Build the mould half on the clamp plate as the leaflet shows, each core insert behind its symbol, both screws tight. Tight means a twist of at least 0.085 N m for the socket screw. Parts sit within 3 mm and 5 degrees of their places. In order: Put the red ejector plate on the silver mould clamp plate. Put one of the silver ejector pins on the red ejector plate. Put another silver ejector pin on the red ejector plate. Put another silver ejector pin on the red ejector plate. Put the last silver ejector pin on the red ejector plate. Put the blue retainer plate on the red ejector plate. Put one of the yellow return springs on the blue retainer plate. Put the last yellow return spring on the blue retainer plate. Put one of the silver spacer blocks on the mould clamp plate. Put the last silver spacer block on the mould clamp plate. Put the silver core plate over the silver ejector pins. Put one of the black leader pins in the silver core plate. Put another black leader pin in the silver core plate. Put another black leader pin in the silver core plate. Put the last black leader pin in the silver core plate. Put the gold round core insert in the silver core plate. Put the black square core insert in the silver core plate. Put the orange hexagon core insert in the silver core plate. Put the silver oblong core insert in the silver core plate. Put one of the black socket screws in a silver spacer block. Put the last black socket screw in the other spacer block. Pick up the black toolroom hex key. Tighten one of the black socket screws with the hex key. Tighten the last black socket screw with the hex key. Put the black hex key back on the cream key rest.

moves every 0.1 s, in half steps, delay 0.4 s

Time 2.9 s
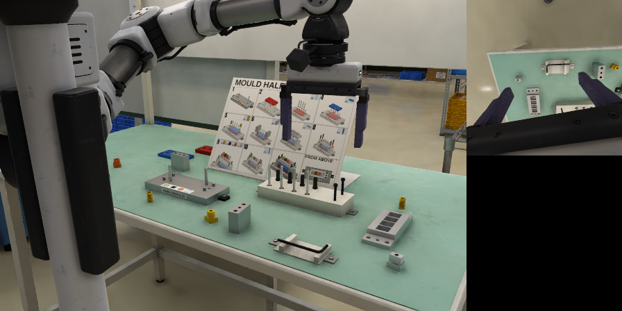C517 R536551429499600500410499543110e459506474

hold
R500494500
R500480500e500482500
R500462500e500464500
R500450500e500450500
R500448500e500450498
R500450500e500454498
R500460500e500460500
R500476500e500468502
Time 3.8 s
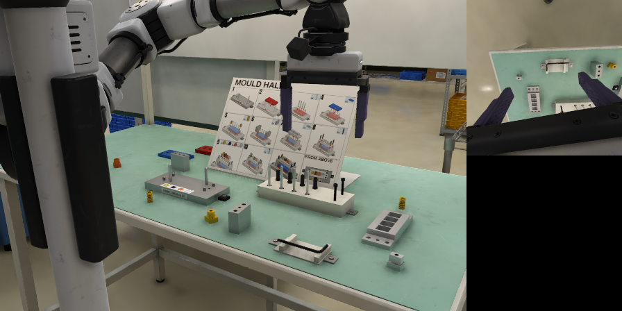C517 R536544429499600500410499543110e459500474

hold
hold
hold
hold
hold
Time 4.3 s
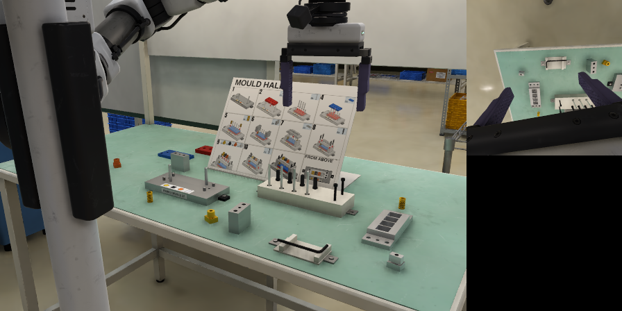C517 R536536429499600500410499543110e459491474

B501501500
B507504500
R500500500 B518509500
B531516500
B543522500
B551526500
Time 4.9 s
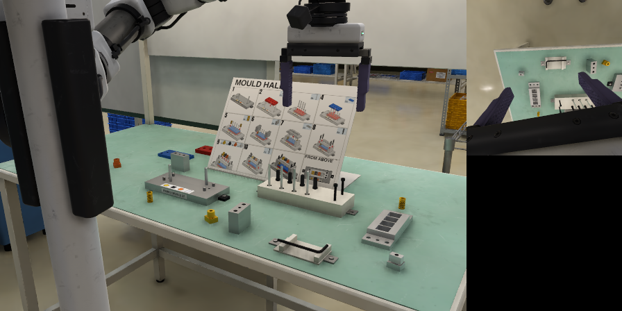C517 R536536429499600500410499543110e459492474

B557529500
B560531500
B560531500
B557529501
B551526501
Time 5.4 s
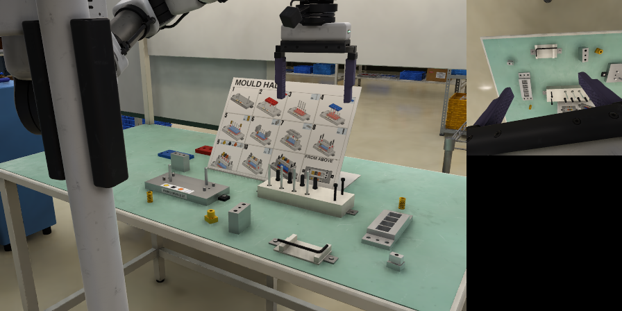C517 R535536450499600500410499543110e458492492

B542522500
B531516500
B518510500
hold
hold
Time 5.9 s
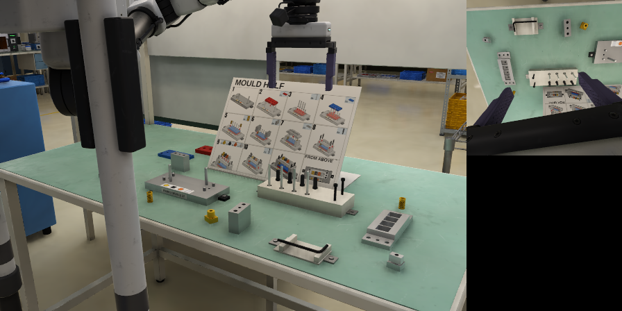C517 R534536485499600500409499542110e456492529

hold
hold
hold
hold
hold
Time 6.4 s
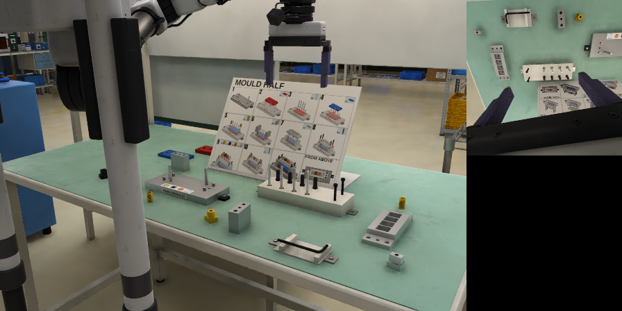C517 R533536489499600500409499543110e456492534

R493498510500490500468
R481496525500478500500
R468500544500462500500
R457508556500450500500
R449516567500440500500
R444520573500436500500
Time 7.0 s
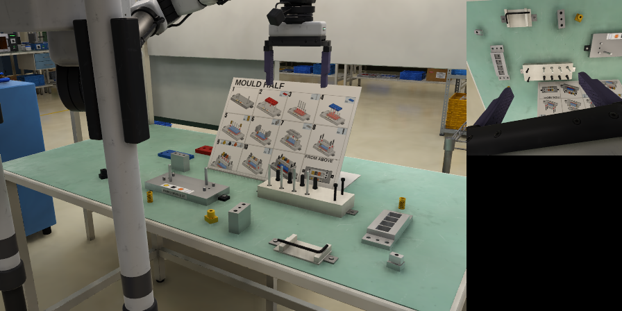C517 R532536491499600500408499539110e454491534

R442524577500432500500
R442526577500432500500
R444528575500432500500e422516500
R442528575500434500500e428534504
R442528575500434500500e430532500
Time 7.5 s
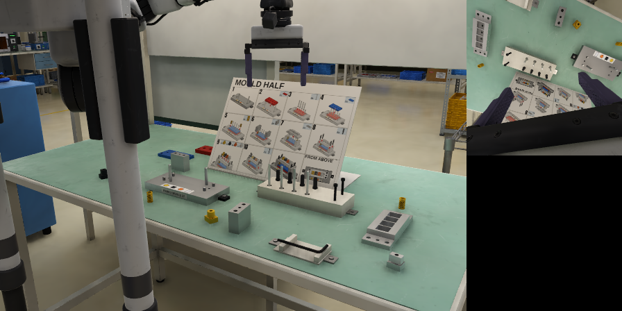C517 R522538504500600500400500498110e439491536

R442528577500434500500
R444530577500432500500
R444530575500432500500
R446530575500432500500
R446530575500434500500
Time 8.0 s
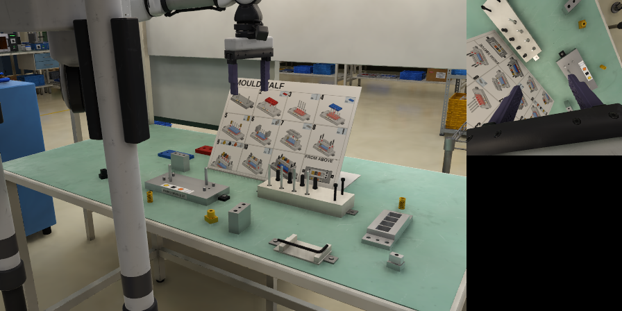C517 R506546525500600500421500438078e415496536

R448530575500434500500
R448532577500434500500
R448532577500432500500
R450532575500432500500
R452530575500434500500
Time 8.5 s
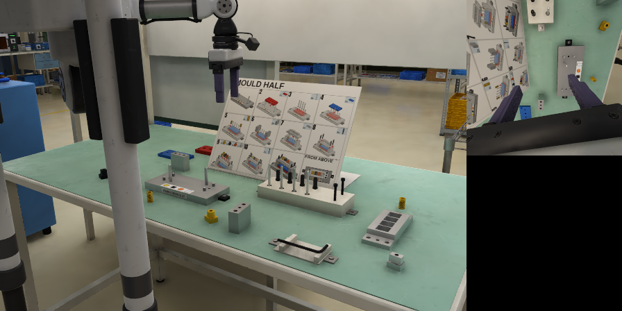C517 R492554544500600499469499405078e402498532

R454530575500434500500
R458530574500434500500
R460532574500432500500
R464530574502432500500
R464530572502434500500
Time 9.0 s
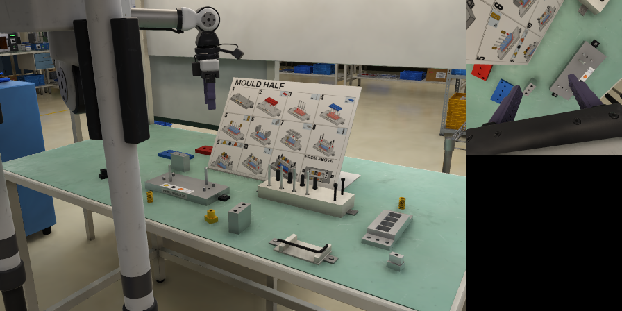C517 R480562563500600499527499404078e396500529

R470530572500434500500
R474530569500434500500
R480530569500432500500
R484530569500432500500
R491530567500434500500
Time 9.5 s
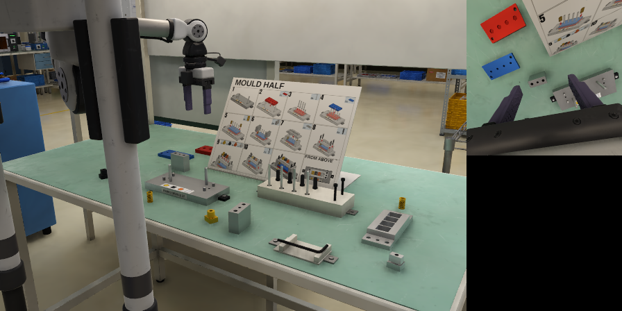C517 R471568579501600500572499430078e396502530

R499528564500434500500
R509528560500434502500
R519528555500432502500
R531532548500432500500
R538534542502434500500
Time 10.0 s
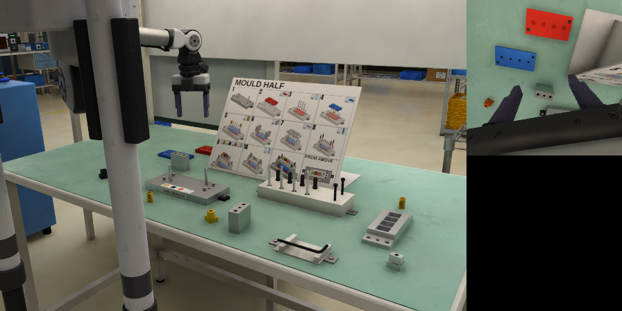C517 R466577598501600499599499487078e404507535

R548540534502434500500
R553548527500434500500
R551562519500438500500
R541572512500446500500
R524566507500460500500
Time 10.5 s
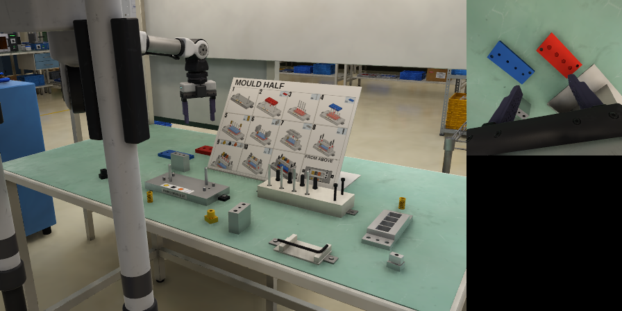C517 R472585611500600500590500544078e419514541

R510548503500476500500
R504526502500488500500
hold
R500502500502500500500
hold
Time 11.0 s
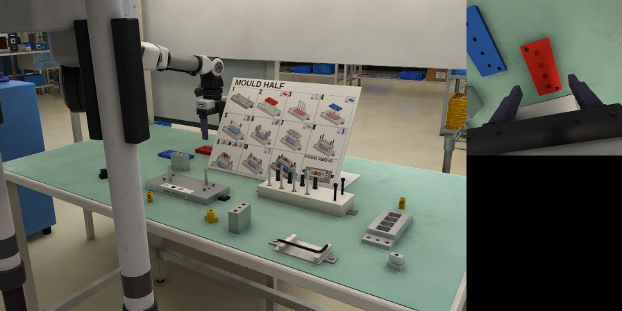C517 R482600615500600499561500579078e431523543

hold
hold
R494514502
R488526505500500502500
R488538505
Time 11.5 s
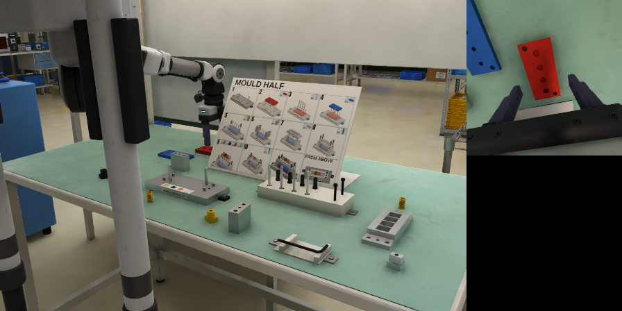C517 R482602615500600500558500581078e431523543

R492536502500500502500
R496534500
R500528500
hold
R500506500
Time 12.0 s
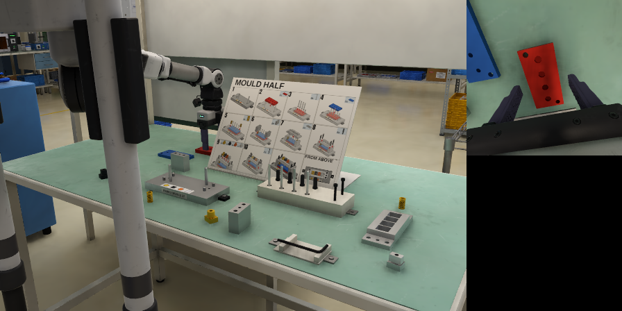C517 R480607615499600500558500581078e431526543

hold
R498500500500500500466
R500500500
hold
hold
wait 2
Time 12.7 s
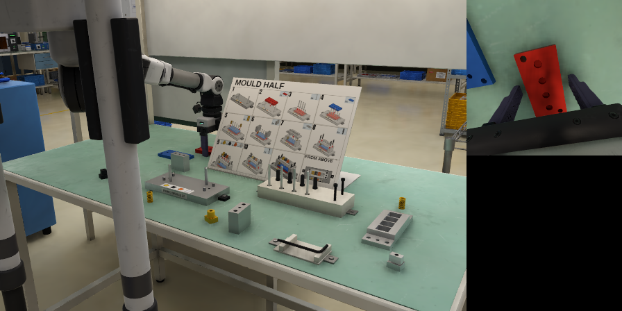C517 R480612615499600500559500581078e432529543

hold
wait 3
R498484498
R492466494
R473446481
R454438462
